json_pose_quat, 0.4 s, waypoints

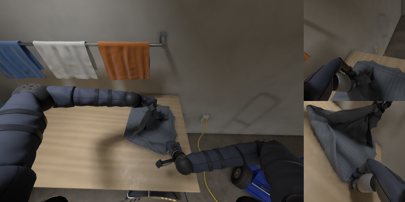R 344 -105 816, 4 1 -100, 99 12 4, 0, tips 16 40 126, 21 53 126, 5 49 125, -12 47 122, -27 49 110. L 535 -11 987, 0 -17 -98, -81 58 -10, 0, tips 14 -39 125, 19 -55 127, 4 -53 125, -13 -47 122, -28 -49 109. Base. Head 0 46. Camera 130 0 1495, 70 0 -72, 0 -100 0
{"right": {"position": [0.344, -0.105, 0.816], "rotation": [0.013, 0.663, 0.748, 0.019], "gripper": 0.000, "thumb": [0.016, 0.040, 0.126], "index": [0.021, 0.053, 0.126], "middle": [0.005, 0.049, 0.125], "ring": [-0.012, 0.047, 0.122], "little": [-0.027, 0.049, 0.110]}, "left": {"position": [0.535, -0.011, 0.987], "rotation": [0.039, 0.450, -0.889, 0.078], "gripper": 0.000, "thumb": [0.014, -0.039, 0.125], "index": [0.019, -0.055, 0.127], "middle": [0.004, -0.053, 0.125], "ring": [-0.013, -0.047, 0.122], "little": [-0.028, -0.049, 0.109]}, "base": [0.000, 0.000, 0.000], "head": [0.001, 0.801]}

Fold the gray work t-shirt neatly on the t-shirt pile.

{"right": {"position": [0.344, -0.106, 0.821], "rotation": [0.011, 0.663, 0.748, 0.017], "thumb": [0.020, 0.076, 0.108], "index": [0.019, 0.031, 0.116], "middle": [0.005, 0.040, 0.121], "ring": [-0.013, 0.047, 0.122]}, "left": {"thumb": [0.019, -0.076, 0.107], "index": [0.020, -0.034, 0.117], "middle": [0.005, -0.044, 0.120], "ring": [-0.013, -0.047, 0.121]}}
